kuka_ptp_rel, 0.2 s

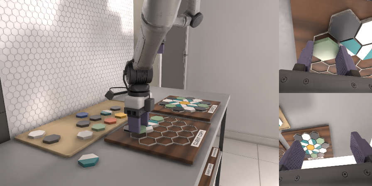R joints 14 57 -64 137 35 -88 71, 230 -230 266, 0 0 -100, 0 -100 0, 94. L joints -38 45 -33 104 10 -49 47, 50 328 53, 0 0 -100, 1 -100 0, 47. Torso joints 679. Base. Camera -243 872 309, 46 -86 -23, -88 -47 0

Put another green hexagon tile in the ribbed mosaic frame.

L: PTP_REL {A1 0.50, A2 -0.53, A3 -0.26, A4 -1.13, A5 0.00, A6 0.52, A7 -0.32}
L: GRIP(36.9)
